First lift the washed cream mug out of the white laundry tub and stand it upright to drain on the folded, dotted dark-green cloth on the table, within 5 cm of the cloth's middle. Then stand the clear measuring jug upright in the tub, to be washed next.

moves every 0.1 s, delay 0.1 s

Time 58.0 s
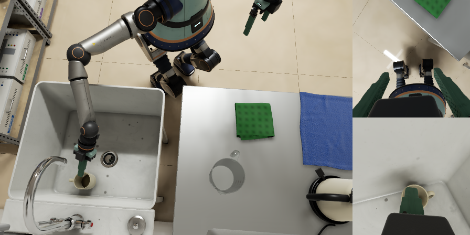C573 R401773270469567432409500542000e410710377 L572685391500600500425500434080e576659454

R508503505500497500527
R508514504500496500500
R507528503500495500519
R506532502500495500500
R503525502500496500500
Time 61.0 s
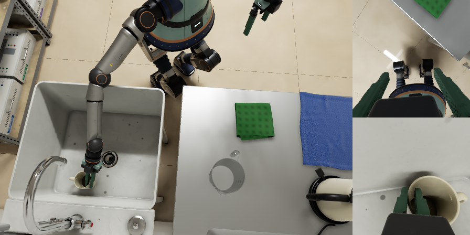C573 R401804259475567430406499533011e425729363 L572685391500600500425500434080e576659454

R501488500499498499500
R503473501499497499500
R506458503500496500500
R514451505500494501500
R522450508500493501500
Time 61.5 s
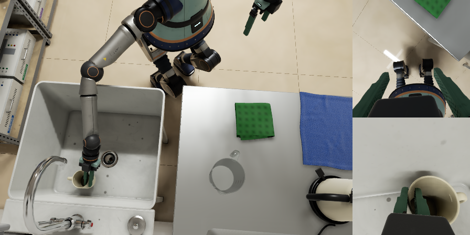C573 R404792260480567429404500528011e420722366 L572685391500600500425500434080e576659454

R527452510500492500500
R529454510500491500500
R531453510499490500500
R531454509499491500500e489492515
R531454509500491500500
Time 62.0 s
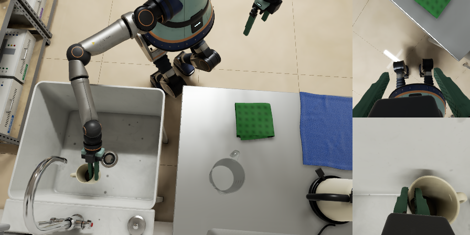C573 R419766266490567426401500513011e410710377 L572685391500600500425500434080e576659453

R532453510500491500500
R531454510500491500500
R531454510500491500500
R532454511500491500500
R534457511499491500500
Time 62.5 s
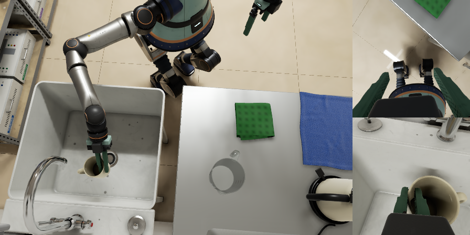C573 R435741272503567426400500497011e407708382 L572685391500600500425500434080e576659453

R538459512499491500500
R542464514500491500500
R545471516500491500500
R548478517500491500500
R551483518499491500500
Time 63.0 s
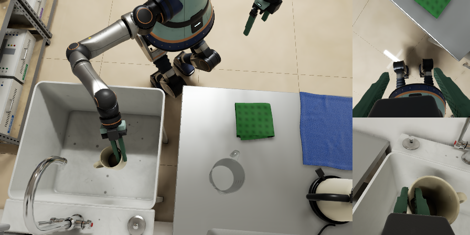C573 R457722280515567427402500480011e409709377 L572685391500600500425500434080e576659453

R552490518499491500500
R552496518500491500500
R553498519500491500500
R554499520500491500500e521508480
R552499519500491500500e522506480
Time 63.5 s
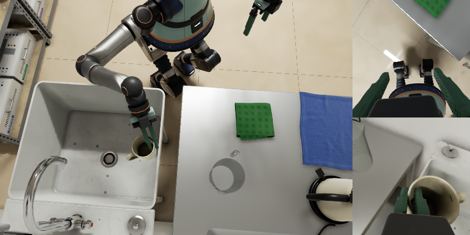C573 R486719290527567431407500464011e418714367 L572685391500600500425500434080e576659453

R552500519500491500500e526505480 Le499501500
R553501520500491500500
R553499520499492500500
R552499520499492500500
R552499520500491500500
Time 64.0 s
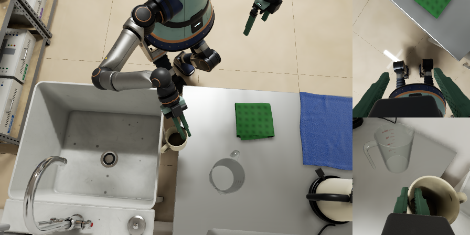C573 R515719301537567436413500450011e433717356 L572685391500600500425500434080e576659454

R553499520500491500500
R552499520500491500500
R552500520500491500500
R551499519499491500500
R552500520499491500500
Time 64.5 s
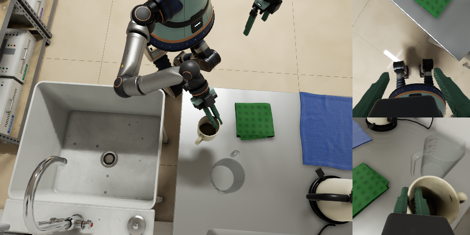C573 R544719312548567443423500436011e454718349 L572685391500600500425500434080e576659454

R551499520499492500500
R552500521500492500500
R552501520500491500500
R550506520500491500500
R549513520499492500500
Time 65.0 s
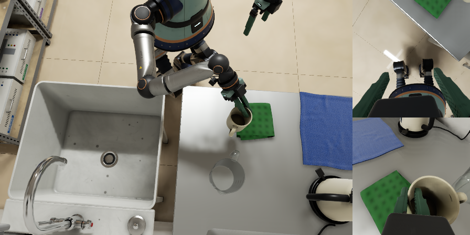C573 R573720323556567452435500424011e476717348 L572685391500600500425500434080e576659454

R542518516499494500500
R536522514500494500500
R526521511500495499500
R518519509
R508509504499499500500
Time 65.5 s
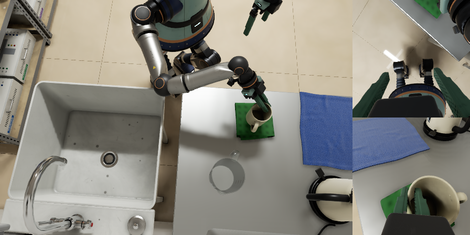C573 R593730331562567458444500417011e491720351 L572685391500600500425500434080e576659454

R502502501
hold
hold
R500506500
R500511500
R499512500
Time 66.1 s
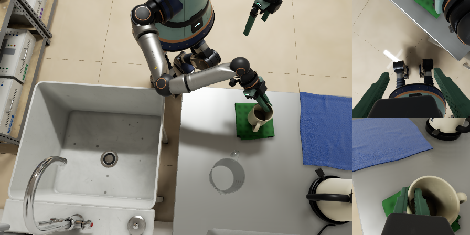C573 R595733331562567458444500417011e492722351 L572685391500600500425500434080e576659454

R499508500
R499506500
hold
hold
R499503499502500500519
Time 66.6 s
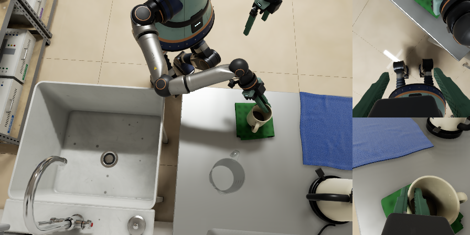C573 R595735332562566458444499417011e492723351 L572685391500600500425500434080e576659454

R499501499
R499500499
hold
hold
hold
hold
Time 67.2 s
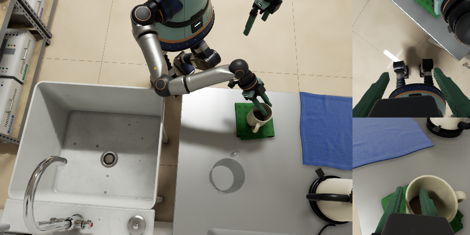C573 R595735331562567459444500417030e492723351 L572685391500600500425500434080e576659454

R494489504e500500500
R486478508e496494498
R477470504500503501500
R471467495500506501503
R468469479501510501500
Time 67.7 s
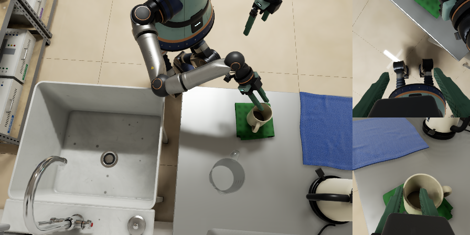C573 R587725333560567457442500419030e489721350 L572685391500600500425500434080e576659454

R467476466502515501500
R467480460502517501500
R466482459502517501500
R466485458502517501500
R465488457502517500504
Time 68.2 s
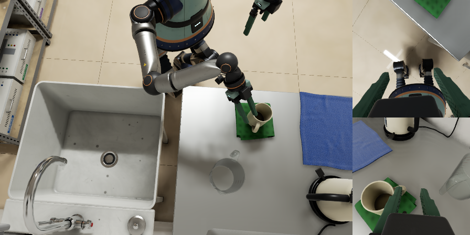C573 R569713314545570444421502438033e482712349 L572685391500600500425500434080e576659454

R465491457502517500500e493493499
R464496457502517500504e495496500 Le500501499
R464500458502517500500e494496500
R463503457502518500500e496496500
R466505459501517500500
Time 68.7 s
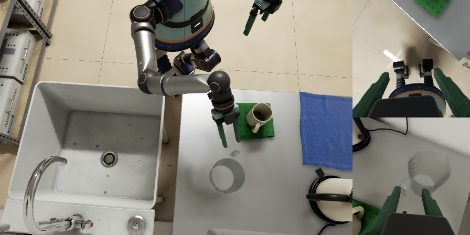C573 R549710290526573436406504467038e478708348 L572685391500600500425500434080e576659453

R469508463501515500500
R473508469501513500500
R479506477501510500503
R489503488500506500500
hold
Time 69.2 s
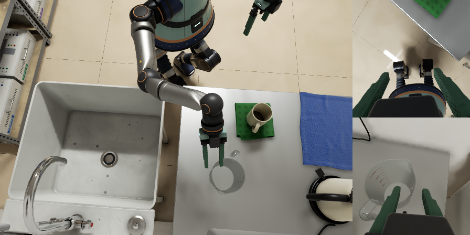C573 R534714273510575434401505491041e478706348 L572685391500600500425500434080e576659454

hold
hold
hold
hold
R501510493
R502520487
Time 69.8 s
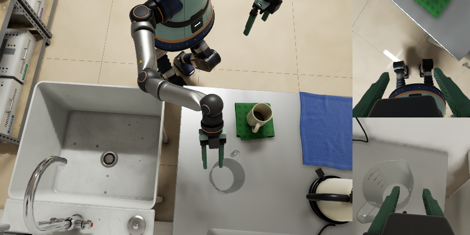C573 R534714272510574434400505491041e478706348 L572685391500600500425500434080e576659454

R503526483
R503527483
R503526484
R502522487
R501518490
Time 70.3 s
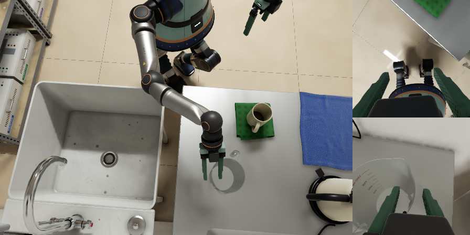C573 R536728264509574434400505492041e481710348 L572685391500600500425500434080e576659454

R501514492
R501507496
R500502499
hold
R499500500500500500460
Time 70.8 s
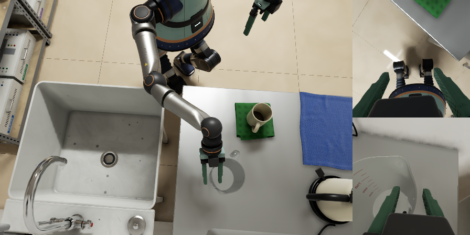C573 R536733261510574434401505491041e483712349 L572685391500600500425500434080e576659454

R500500500
hold
hold
hold
hold
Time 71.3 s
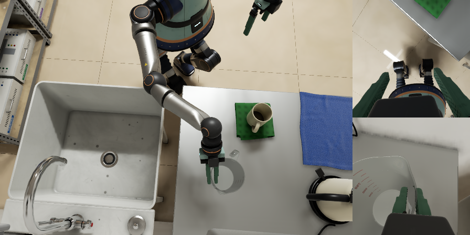C573 R536733261510574434401505491011e483712349 L572685391500600500425500434080e576659454

hold
hold
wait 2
R495488500500501501500
R490474500500502501500
R485460502499503499500
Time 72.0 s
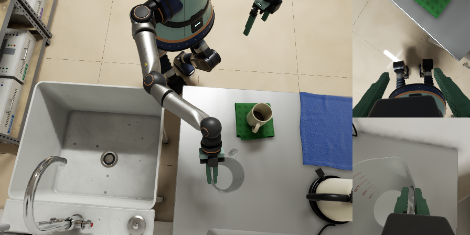C573 R535732261509575434400505492010e483711349 L572685391500600500425500434080e576659454

R478456503499504499500
R468461504500505500500
R459470505500506500500e478494498
R451482505500506499500
R447493506500506500500
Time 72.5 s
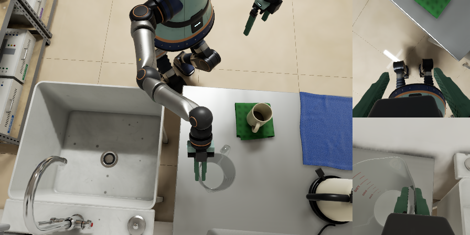C573 R520711263504574433400505500010e476703349 L572685391500600500425500434080e576659454

R447498506500506500500
R445499507500507500500
R444500507501507500500
R446500506501506499500
R447499506500506499500
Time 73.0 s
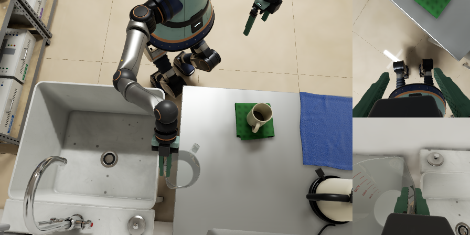C573 R490710266495574433401505512010e454707349 L572685391500600500425500434080e576659453

R445499507500507500500
R446499507500506500500
R447500506500506500500
R447502506500506500500
R448505507500506500500
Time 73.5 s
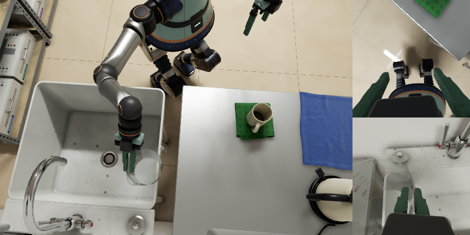C573 R460710269488574434403505523010e436710355 L572685391500600500425500434080e576659453

R450513507500506500500
R456524506501506500500
R466537504501507499500
R478545503500506499500
R489549502500506500500
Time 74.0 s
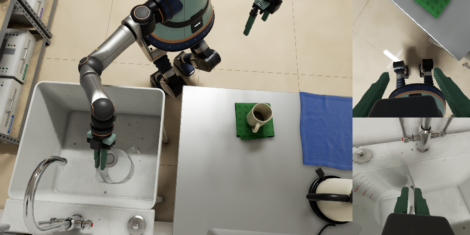C573 R435721272480574436407505535010e420713366 L572685391500600500425500434080e576659453

R495552502500506500500
R498554501500506500500
R499554502500506499500
R499552502500506499500
R499552501500506500500
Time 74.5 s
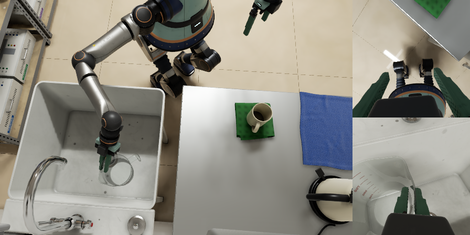C573 R432750273473574438411505546010e414713372 L572685391500600500425500434080e576659453

R499552501501505500500
R499552501501505500500
R500549501500505500500
R500542501500504499500
R499534501500503499500
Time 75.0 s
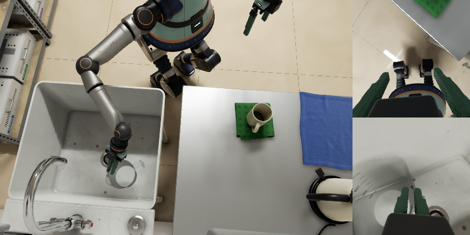C573 R432779273466574442417505555010e417717368 L572685391500600500425500434080e576659454

R499525501
R501514501
hold
R500499500
hold
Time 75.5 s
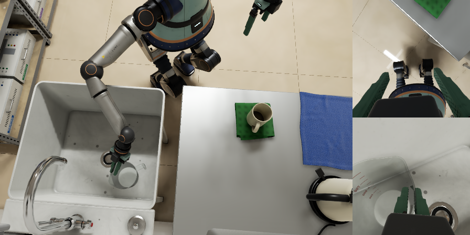C573 R432791273465574443418505557010e420720366 L572685391500600500425500434080e576659454

R500500500
R500504500
R500508500
R500510500
R500508500
R500506500
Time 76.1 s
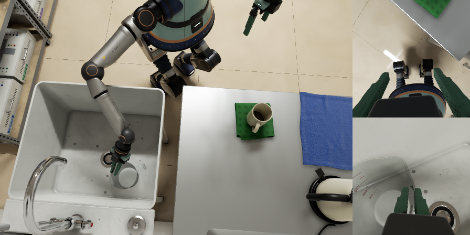C573 R431794273465574443418505557010e421721365 L572685391500600500425500434080e576659453

R500505501
hold
R500502501
hold
hold
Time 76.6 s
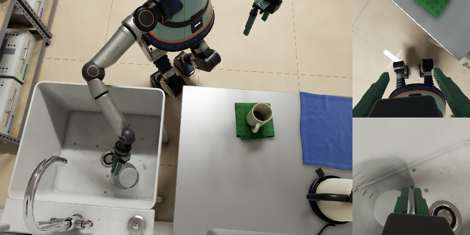C573 R431796273465574443418506557010e421722365 L572685391500600500425500434080e576659453

R500501500500500501520
hold
hold
R500500500
hold
hold
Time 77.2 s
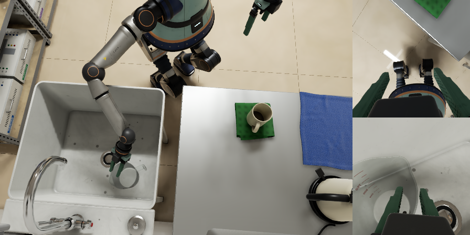C573 R432796273465574443418505557030e421722365 L572685391500600500425500434080e576659453

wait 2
R503490505
R507479510
R509468514
R510462516500500500505
R508458513
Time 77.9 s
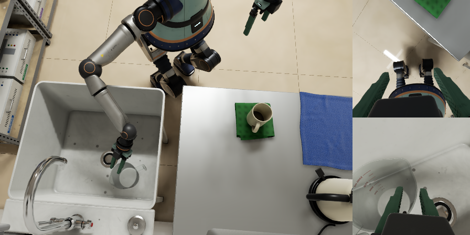C573 R434788277465574443418506557030e418718367 L572685391500600500425500434080e576659453

R506455508501500500507
R503453504
R501451501500500500508
R500453500
R500452499500501500506
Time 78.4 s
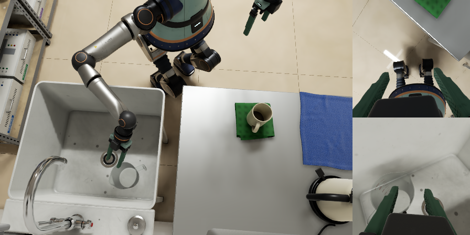C573 R437762282465574443418505557050e413713372 L572685391500600500425500434080e576659453

R500455500
R501459500500500500504
R501467499
R500475499
R500486499
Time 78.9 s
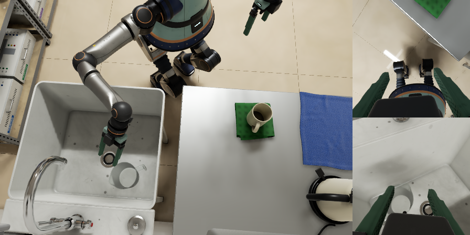C573 R437739282465574443418505557060e415713370 L572685391500600500425500434080e576659453

hold
hold
hold
hold
hold
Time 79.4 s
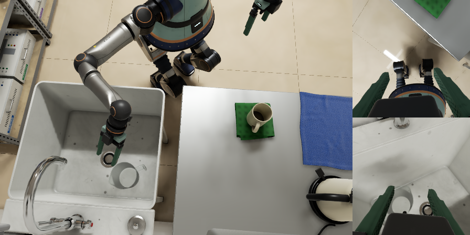C573 R437735282465574443418505557060e416713369 L572685391500600500425500434080e576659453

hold
hold
hold
hold
hold
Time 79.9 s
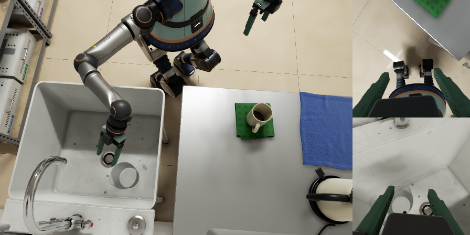C573 R437735282465574443418505557060e416713369 L572685391500600500425500434080e576659453

done
